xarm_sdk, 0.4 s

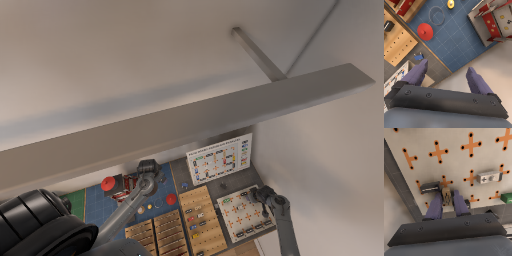R 458 -245 42, 0 0 -100, -77 64 0, 30. L 240 281 188, 0 0 -100, 0 100 0, 94. Base. Camera 216 35 1020, 42 26 -87, 54 -84 0
right.set_servo_cartesian([457.9, -245.4, 42.2, 179.9, -0.1, -129.5])
right.set_gripper_position(271)
left.set_servo_cartesian([239.8, 280.6, 187.7, -179.8, -0.1, -180.0])
left.set_gripper_position(850)
base.move(0.0, 0.0, 0.0)

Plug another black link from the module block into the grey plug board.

right.set_servo_cartesian([423.7, -209.6, 83.3, 180.2, 0.1, -139.2])
left.set_servo_cartesian([239.8, 280.4, 187.6, -179.8, -0.1, -180.0])
base.move(-0.1, 0.0, 0.0)
